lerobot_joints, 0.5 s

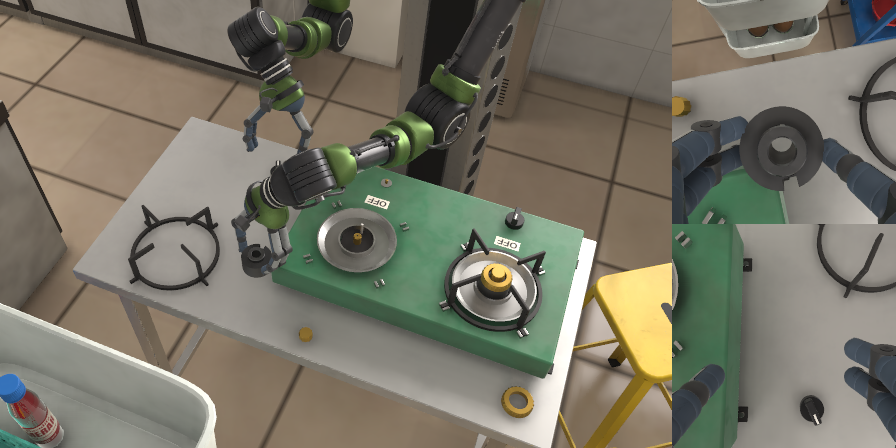R joints -11 5 122 46 -105 91, 502 -48 172, 39 16 -91, 38 -93 0, 87, tips 0 -53 145, 12 52 147, -12 52 147. L joints -7 29 82 37 -85 96, 704 81 128, 35 0 -94, 1 -100 0, 50, tips 0 33 145, 12 -34 147, -12 -34 147. Torso joints 647. Base. Camera 1209 673 1211, -48 -38 -79, -63 77 1
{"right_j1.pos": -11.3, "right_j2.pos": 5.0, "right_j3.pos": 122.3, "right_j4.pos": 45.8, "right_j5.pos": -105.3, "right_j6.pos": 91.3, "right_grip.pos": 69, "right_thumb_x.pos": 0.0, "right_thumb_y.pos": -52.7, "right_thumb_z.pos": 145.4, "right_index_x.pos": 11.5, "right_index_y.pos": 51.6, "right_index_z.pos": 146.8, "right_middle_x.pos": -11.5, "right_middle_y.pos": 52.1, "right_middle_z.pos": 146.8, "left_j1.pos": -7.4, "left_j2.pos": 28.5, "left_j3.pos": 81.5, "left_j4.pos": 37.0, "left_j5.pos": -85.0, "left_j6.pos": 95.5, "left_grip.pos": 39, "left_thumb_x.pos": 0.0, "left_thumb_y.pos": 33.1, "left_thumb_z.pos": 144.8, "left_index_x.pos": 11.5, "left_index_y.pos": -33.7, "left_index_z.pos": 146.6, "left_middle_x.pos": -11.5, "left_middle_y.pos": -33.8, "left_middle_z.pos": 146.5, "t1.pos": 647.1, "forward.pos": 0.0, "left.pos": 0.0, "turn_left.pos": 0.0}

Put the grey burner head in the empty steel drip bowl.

{"right_j1.pos": -11.3, "right_j2.pos": 5.0, "right_j3.pos": 122.3, "right_j4.pos": 45.8, "right_j5.pos": -105.3, "right_j6.pos": 91.2, "right_grip.pos": 70, "right_thumb_x.pos": 0.0, "right_thumb_y.pos": -53.4, "right_thumb_z.pos": 145.3, "right_index_x.pos": 11.5, "right_index_y.pos": 52.4, "right_index_z.pos": 146.6, "right_middle_x.pos": -11.5, "right_middle_y.pos": 52.7, "right_middle_z.pos": 146.8, "left_j1.pos": -0.7, "left_j2.pos": 15.5, "left_j3.pos": 108.8, "left_j4.pos": 41.0, "left_j5.pos": -100.8, "left_j6.pos": 99.4, "left_grip.pos": 28, "left_thumb_x.pos": 0.0, "left_thumb_y.pos": 15.7, "left_thumb_z.pos": 140.5, "left_index_x.pos": 11.5, "left_index_y.pos": -18.8, "left_index_z.pos": 143.6, "left_middle_x.pos": -11.5, "left_middle_y.pos": -18.8, "left_middle_z.pos": 143.6, "t1.pos": 647.1, "forward.pos": 0.1, "left.pos": 0.0, "turn_left.pos": 0.0}
